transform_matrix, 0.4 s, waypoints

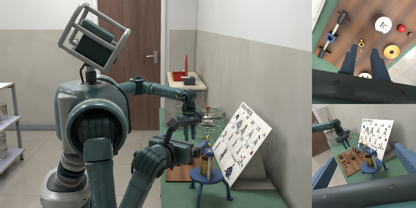R 301 -279 324, 60 79 -7, 80 -61 -3, 110. L 471 279 110, 6 -1 -100, -97 -25 -6, 26. Base. Camera 88 -1098 655, 15 96 -26, 99 -15 0
right matrix: 0.067 0.795 0.603 0.301 0.036 -0.606 0.795 -0.279 0.997 -0.032 -0.070 0.324; gripper: 0.110
left matrix: 0.245 -0.968 0.062 0.471 -0.969 -0.246 -0.014 0.279 0.028 -0.056 -0.998 0.110; gripper: 0.026
base: 0.000 0.000 0.000

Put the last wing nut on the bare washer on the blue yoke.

left matrix: 0.386 -0.922 -0.003 0.471 -0.922 -0.387 0.003 0.305 -0.004 0.001 -1.000 0.046
